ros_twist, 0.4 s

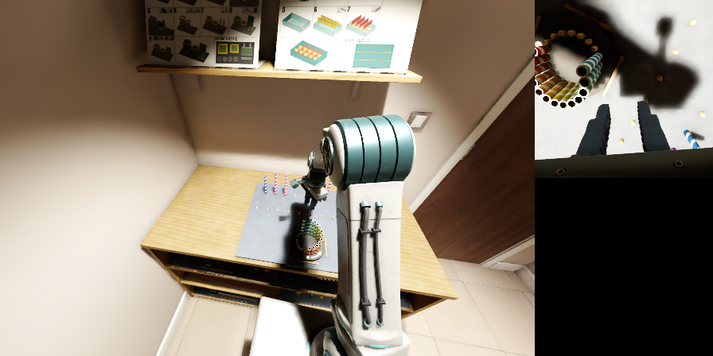R 521 90 968, 0 0 -100, 83 55 0, 28. Base. Camera 6 167 1549, 73 15 -66, 20 -98 0

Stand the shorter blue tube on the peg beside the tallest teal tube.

twist: {linear: {x: 0.228, y: -0.055, z: -0.012}, angular: {x: 0.00, y: 0.01, z: 0.29}}
gripper: {position: 0.028}
cmd_vel: {linear: {x: 0.000, y: 0.000}, angular: {z: 0.000}}
